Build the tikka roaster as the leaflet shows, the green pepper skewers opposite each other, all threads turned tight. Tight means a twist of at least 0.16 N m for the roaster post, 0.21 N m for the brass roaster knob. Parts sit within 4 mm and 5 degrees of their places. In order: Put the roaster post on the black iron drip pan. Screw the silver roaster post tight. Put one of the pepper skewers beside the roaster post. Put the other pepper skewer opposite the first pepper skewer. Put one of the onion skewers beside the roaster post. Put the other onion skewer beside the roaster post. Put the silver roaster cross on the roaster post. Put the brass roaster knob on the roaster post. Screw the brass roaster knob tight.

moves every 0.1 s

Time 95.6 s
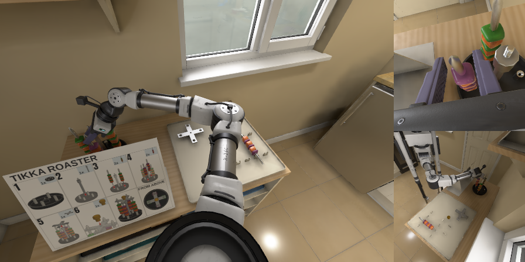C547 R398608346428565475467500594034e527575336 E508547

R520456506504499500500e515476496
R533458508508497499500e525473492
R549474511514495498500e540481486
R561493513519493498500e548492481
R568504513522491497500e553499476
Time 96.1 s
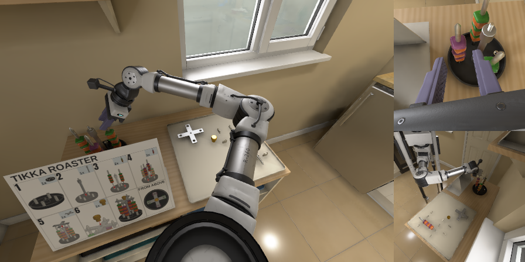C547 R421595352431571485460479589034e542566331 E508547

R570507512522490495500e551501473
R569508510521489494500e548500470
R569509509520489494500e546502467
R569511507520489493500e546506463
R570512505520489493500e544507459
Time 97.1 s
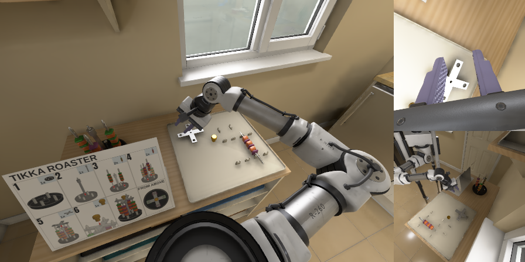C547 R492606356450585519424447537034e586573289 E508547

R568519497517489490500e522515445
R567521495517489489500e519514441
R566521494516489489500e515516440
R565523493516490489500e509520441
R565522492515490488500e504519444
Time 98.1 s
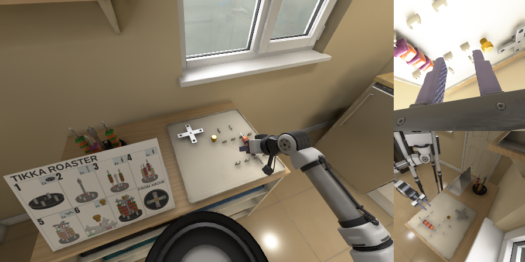C547 R559631346471581550405477481034e592594231 E508547

R560527486512491487500e484522460
R553525487511492488500e485517468
R544521488508494489500
R531514491505496492500
R519509495503498495500
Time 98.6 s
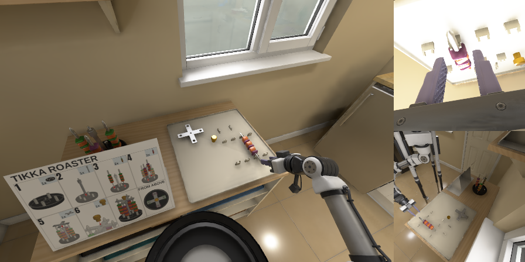C547 R581642340478577560405498468034e585603216 E508547

R509504498502499497500
hold
hold
R500500500
R500502502
R497511509
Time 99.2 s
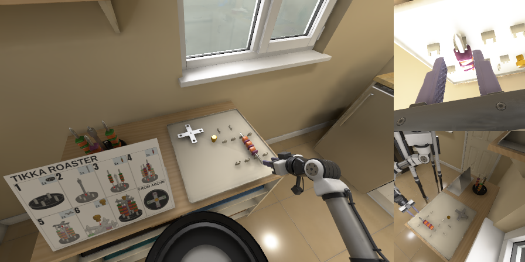C547 R582643340479577561405500468034e585604216 E508547

R494520516
R493524519
R494523518
R495519515e502506514
R496515512500501500466
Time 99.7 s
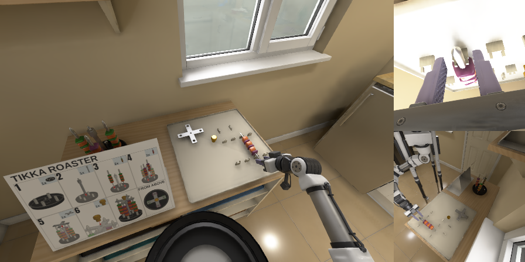C547 R579653349479577560405500467034e585609224 E508547

R498509507
R498504503500500500500
hold
R500500500
hold
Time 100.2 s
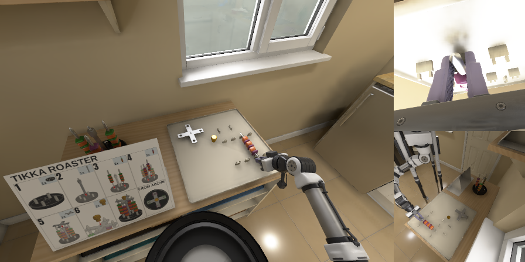C547 R579655351480577561405500468011e585610225 E508547

hold
hold
hold
R499483500
R494467501499501502500
R477461504495504506500
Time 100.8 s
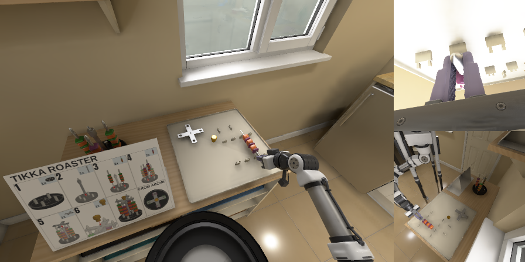C547 R578649351479577560405499468011e587607226 E508547

R460466508492506510500e512481520
R448471510490508512500e512482529
R444475510489509513500e511483533
R443477510488510513500e509485538
R443477511487510513500e507485543
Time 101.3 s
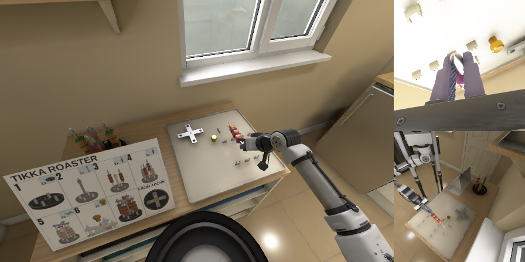C547 R553635355472583548404476485011e593598241 E508547

R443478511487510512500e504486547
R443479510487510511500e501486549
R443479510487510511500e498485550
R443478510487510511500e495485550
R443479510486510511500e491487551
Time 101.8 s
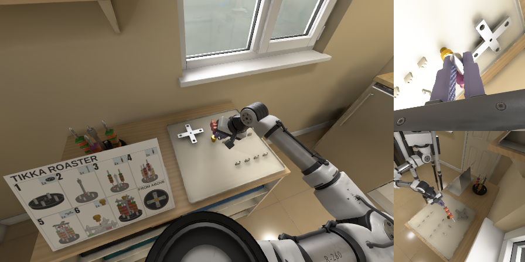C547 R527625360464586535409459508011e593589266 E508547

R442480510486511510500e487487552
R442480511486511509500e484486551
R442480510485511509500e480486550
R443480510485511509500e475487550
R442481510485510508500e472489548
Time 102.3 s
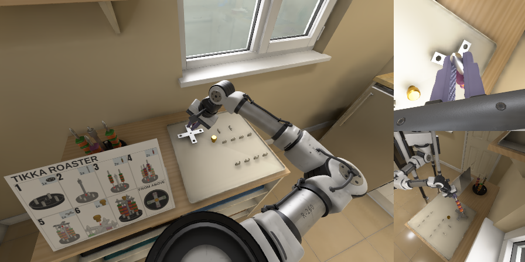C547 R494614366454587518423451541011e583582294 E508547

R442482511485510508500e470488545
R442481511485511507500
R442482510484511507500
R441482510484511506500
R442483511483510506500e458489536
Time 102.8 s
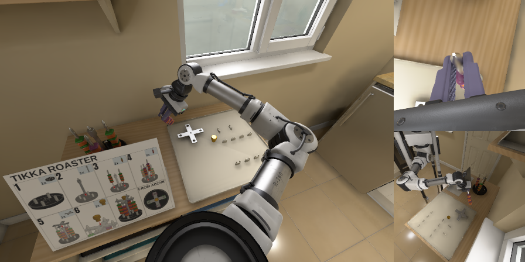C547 R464604372446584502439459568011e565576317 E508547

R442483511483510506500
R442483511483510505500
R441483510483511504500
R441484510483510504500
R442485510483510504500
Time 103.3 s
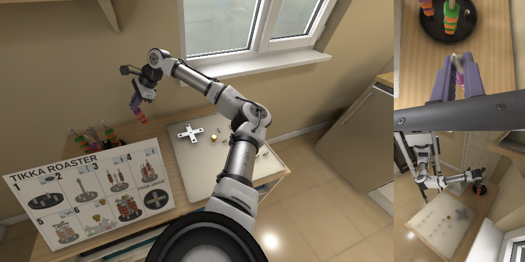C547 R434595378438577487456479587011e539572332 E508547

R447487510484509503500e451491515
R454488509486508502500e455490511
R466491506489506501500e465492507
R478495504493503500500
R491497503497502500500
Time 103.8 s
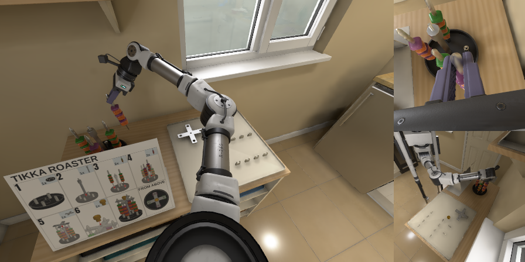C547 R413591382434571477467499594011e518569338 E508547

hold
R501500500
hold
R498500499
R486503495500499502500
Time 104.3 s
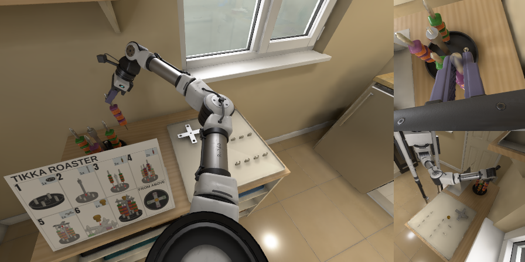C547 R412591382433571477468500595011e517569338 E508547

R472506491499499503500
R462508487499500504500
R459508486499500504500
R461508486499500504500e478507501
R465508488499500504500e480507500
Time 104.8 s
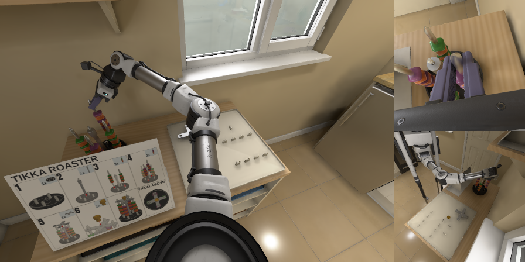C547 R394595376429566475467500594011e507574339 E508547

R476510491499500503500e487506500
R487512495
R495513498
R499514499
R500515500
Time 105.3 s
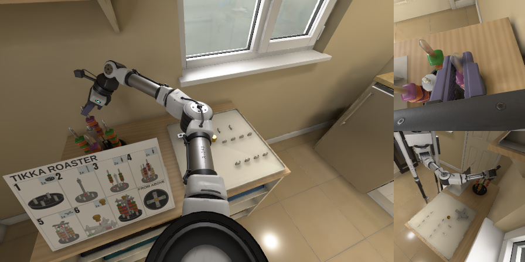C547 R387601373428564475467500594011e503577338 E508547

R501516501
R500519500
R500520500
R500518500
R500514500
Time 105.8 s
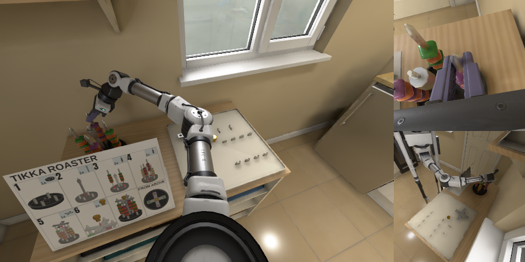C547 R387609373428564475467500594011e504582338 E508547

R500508500
hold
hold
R500501500500500500523
R500500500
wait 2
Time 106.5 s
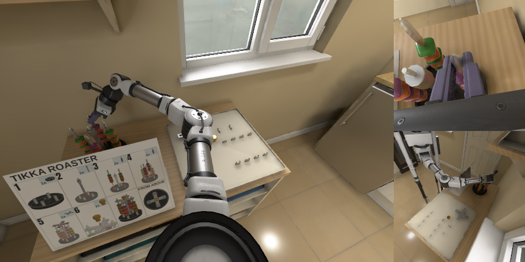C547 R387612373428564475467500594011e504584338 E508547

hold
hold
hold
hold
R503484501e502490501
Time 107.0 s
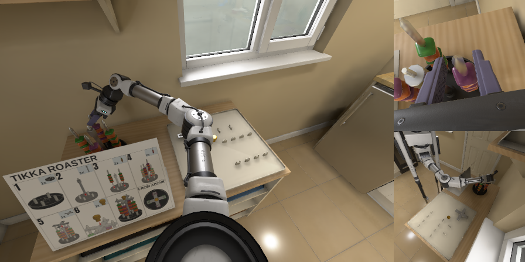C547 R387612373428564475467500594034e504584338 E508547

R508469503501499501500e505482502
R516459506508495501500
R523462509516488502503
R529479511527479503500
R532500512534471503506e515497500
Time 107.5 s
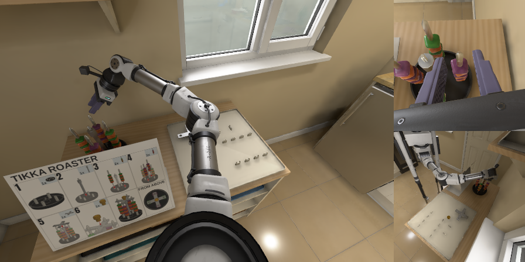C547 R394597376429567477456484589034e509576339 E508547

R534512512537466502500e516501499
R535514512536463501500e515502498
R536514511535462501500e515501499
R536515510534461500503
R537515510533461499500
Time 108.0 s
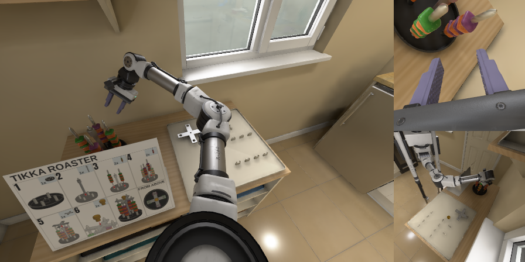C547 R414603382441579482419443514043e517576338 E508547

R537515509533460499500
R538516508532460498500e521502497
R538517507531459497503e524500495
R539516506529458496500
R539517506528457495500
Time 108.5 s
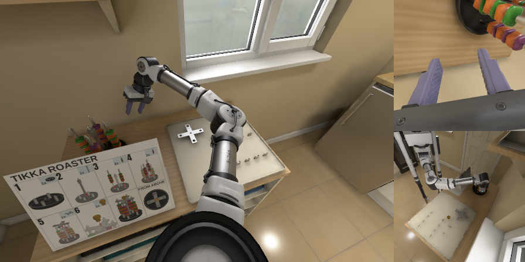C547 R434611386455589492439462430046e529578336 E508547

R539517505528457494500e526504492
R539517504527456493500e527501491
R540517503526456492500e529502489
R540518503524456491503e528504488
R540519503523456490500e528504487
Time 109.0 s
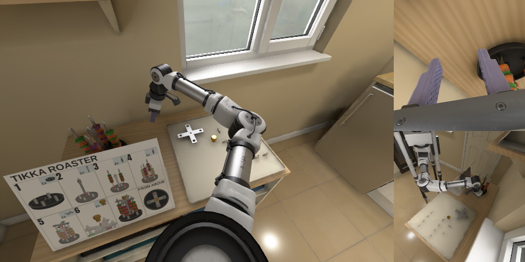C547 R452619388467594504501504400046e543581330 E508547

R540519502523455490500e531504484
R541519500522455488500e532503482
R542519499521455487500e531501481
R542519499520455486500e531501479
R542520499519455485500e531501477
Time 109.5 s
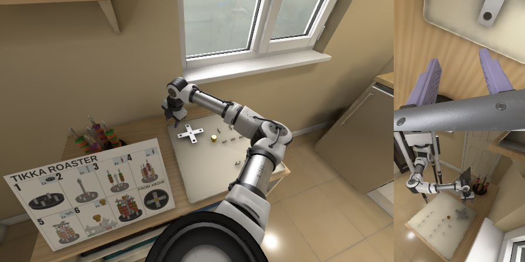C547 R476630388478595521579529447049e559582321 E508547

R542520497519455484500e531499475
R541520497518456483500
R537517496514461483500
R530515496510468485500
R521511498507478489500
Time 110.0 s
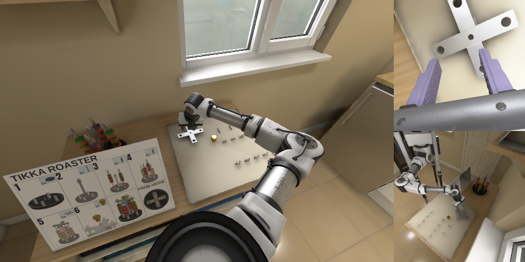C547 R494639386485593533598510515049e572581309 E508547

R514507499505486492500
R507503499502493496500
hold
hold
hold
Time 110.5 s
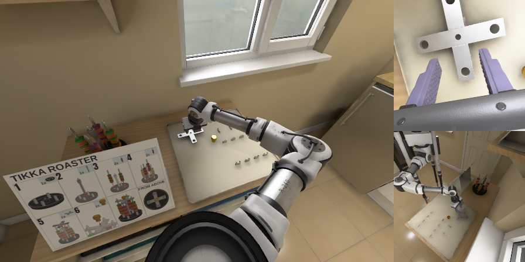C547 R499641386487593535594500533049e574580307 E508547

R500512499
R500523499500501499500
R500529499e498510501
R500525499
R501521499
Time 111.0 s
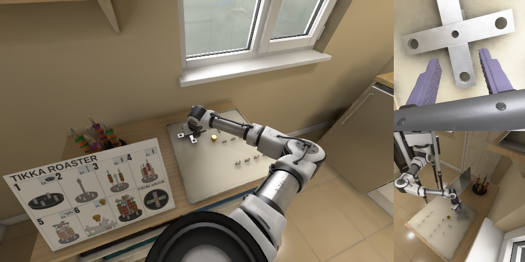C547 R499652385489593535595499532049e574584307 E508547

R501517500500500500460
R500511500500500500460
R499505500500500500460
R500501500500500500460
R500500500500500500468
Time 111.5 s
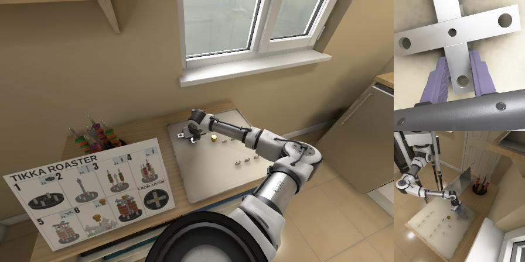C547 R499656385489593535595499532026e573587307 E508547

hold
hold
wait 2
R500484500
R498468499
R490454495
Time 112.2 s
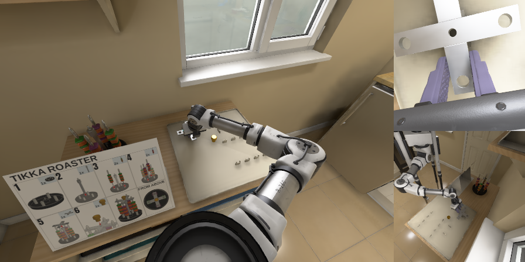C547 R498648385489593535595499532026e573584307 E508547

R482451491
R474451487500499500500e493472510
R469454485
R466456484
R464457484
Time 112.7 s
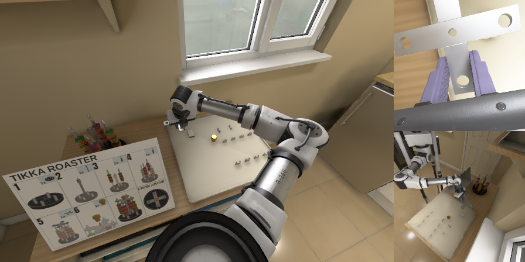C547 R485626379489593535595499533026e569571312 E508547

R463458484500499500500
R462460484e477474517
R460462484
R458464483
R456468483
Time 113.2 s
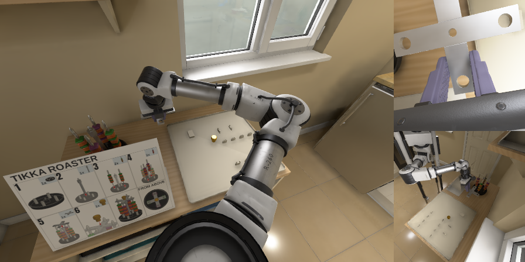C547 R463605370489593535594499533026e557560321 E508547

R454471484500499500500
R451474483e460479517
R449478483e457480516
R448483484500499500500e454485515
R446489484e452491514
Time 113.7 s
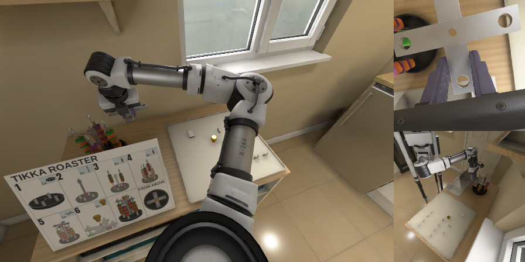C547 R440594362488593535594499534026e535550330 E508547

R445496484e450492511
R445501485501499501500e449495509
R445507486e449499507
R446511487e449503505
R452515489500499500500e453507503
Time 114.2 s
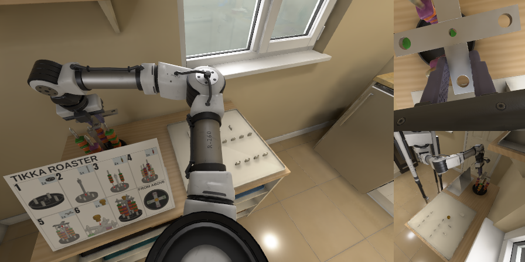C547 R409596354488593535593499536026e508549335 E508547

R459515492e461508501
R471513494e472507500
R482509496e482503499
R492504499
R497500500
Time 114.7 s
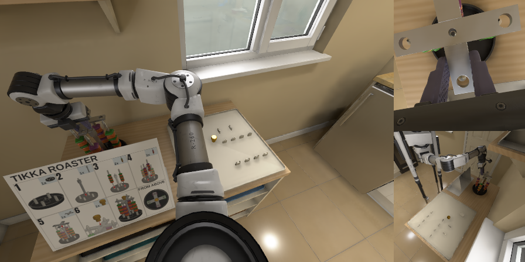C547 R398601352488593535593499536026e495551335 E508547

hold
hold
R499505500501499501500
R498509500
R498511500
R499509500
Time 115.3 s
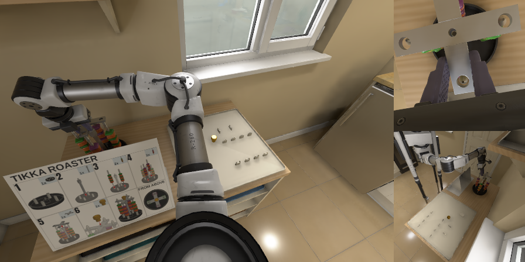C547 R397604353486593535593499537026e495553335 E508547

R500509500
R500509500
R500510500
R500511500
R500511500
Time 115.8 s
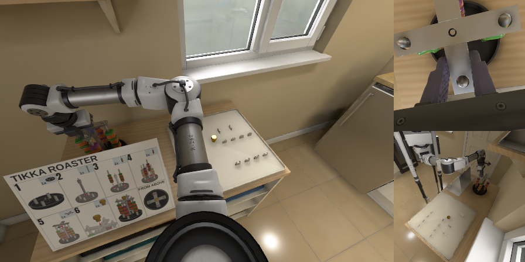C547 R397609353486593535593499537026e495556336 E508547

R500509500
R500506500
hold
hold
R500500500500500500520
R500499500
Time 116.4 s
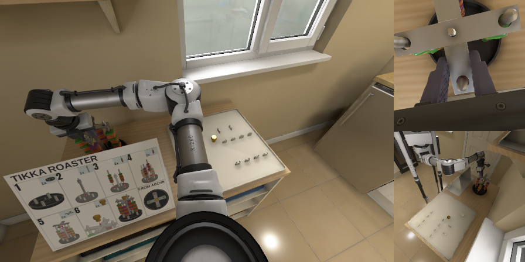C547 R397612353486592536593499537026e495557336 E508547

hold
hold
hold
hold
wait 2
R501484497e500489498
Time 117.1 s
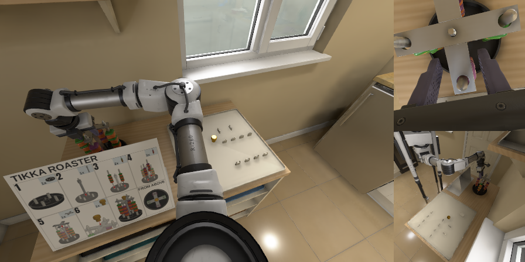C547 R397612353486592536593499537046e495557336 E508547

R505469495500501500500e502480496
R520461498498506500500
R538467505497512501500
R553478512495518502500
R562490516494522502503e551495498
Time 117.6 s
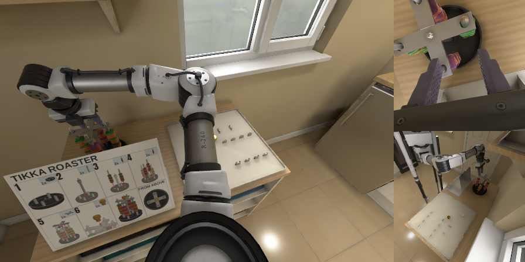C547 R410596353490593534597502523046e506549335 E508547

R565499517494523502500e553499496
R566502517495523502500e554502493
R566506517494523502500e553506491
R565509517494523502500e551507488
R564513517494522502500e549509486
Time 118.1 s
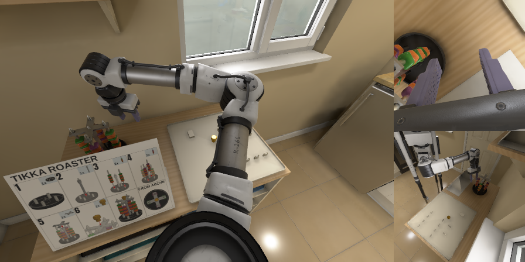C547 R444598362498596527598507482049e533551331 E508547

R563516516494522502500e547512484
R562518516494522502500e545512482
R561521516495522502500e542515481
R560524516495521502500e537516481
R559527515495521502503e536517479
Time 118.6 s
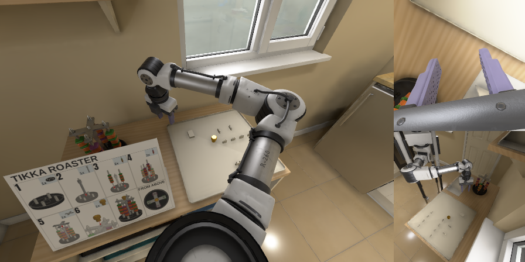C547 R476608370502598517583508445049e556558322 E508547

R558529515495520502500e531518480
R557531514495520502500e528518480
R555533514495520502500e525520481
R554534514495519502500e520518483
R553536513495518502500
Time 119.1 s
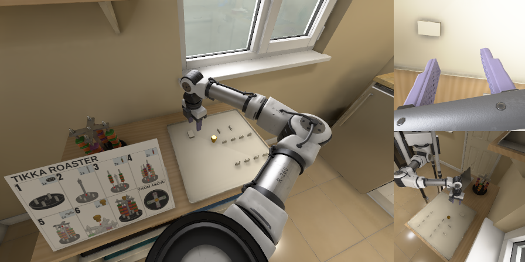C547 R505624377502600507558504419052e570568312 E508547

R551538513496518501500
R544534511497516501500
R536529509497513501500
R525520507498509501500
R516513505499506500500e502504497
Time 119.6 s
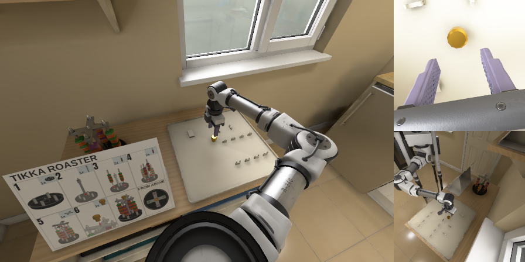C547 R526639382501600500536500407052e575577307 E508547

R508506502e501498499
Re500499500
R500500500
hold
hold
